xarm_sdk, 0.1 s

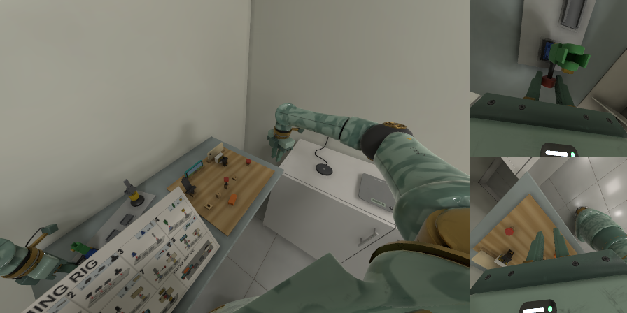R 509 -422 1050, 1 0 -100, -100 -9 -1, 20. L 452 396 905, 3 -23 -97, -63 -76 16, 26. Base. Camera 103 -35 1527, 68 -31 -67, -41 -91 0
right.set_servo_cartesian([509.3, -421.9, 1049.7, -179.7, 0.2, -85.0])
right.set_gripper_position(155)
left.set_servo_cartesian([452.5, 395.6, 905.4, 170.6, -10.0, -38.1])
left.set_gripper_position(199)
base.move(0.0, 0.0, 0.0)

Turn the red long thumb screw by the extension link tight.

right.set_servo_cartesian([509.3, -421.6, 1049.8, -179.7, 0.2, -85.0])
left.set_servo_cartesian([451.9, 397.1, 905.2, 180.6, -10.0, -39.8])
left.set_gripper_position(122)
base.move(0.1, 0.1, 0.0)
